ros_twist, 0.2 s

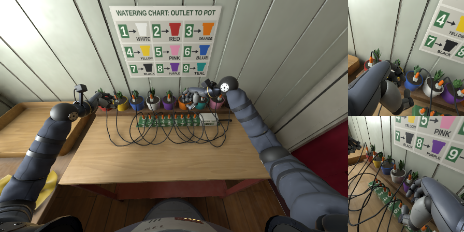R 572 -57 185, -17 49 -86, 89 45 8, 10, tips 17 29 106, 18 65 108, 7 44 74, -10 40 66, -22 39 59. L 583 291 196, 42 -67 -61, -86 -50 -4, 9, tips 17 -30 106, 18 -65 108, 7 -43 74, -10 -40 66, -22 -39 60. Base. Head 0 48. Camera 129 1 593, 67 0 -74, 0 -100 0

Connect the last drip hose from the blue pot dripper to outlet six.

right_twist: {linear: {x: -0.169, y: -0.108, z: 0.053}, angular: {x: -0.23, y: 0.10, z: -0.21}}
right_gripper: {position: 0.010}
right_thumb: {thumb_x: 0.000, thumb_y: 0.000, thumb_z: 0.000}
right_index: {index_x: 0.000, index_y: 0.000, index_z: 0.000}
right_middle: {middle_x: 0.000, middle_y: 0.000, middle_z: 0.000}
right_ring: {ring_x: 0.000, ring_y: 0.000, ring_z: 0.000}
right_little: {little_x: 0.000, little_y: 0.000, little_z: 0.000}
left_twist: {linear: {x: -0.208, y: 0.000, z: 0.030}, angular: {x: 0.26, y: 0.26, z: -0.16}}
left_gripper: {position: 0.009}
left_thumb: {thumb_x: 0.000, thumb_y: 0.000, thumb_z: 0.000}
left_index: {index_x: 0.000, index_y: 0.000, index_z: 0.000}
left_middle: {middle_x: 0.000, middle_y: 0.000, middle_z: 0.000}
left_ring: {ring_x: 0.000, ring_y: 0.000, ring_z: 0.000}
left_little: {little_x: 0.000, little_y: 0.000, little_z: 0.000}
cmd_vel: {linear: {x: 0.000, y: 0.000}, angular: {z: 0.00}}
head: {pan: 0.00, tilt: 0.00}
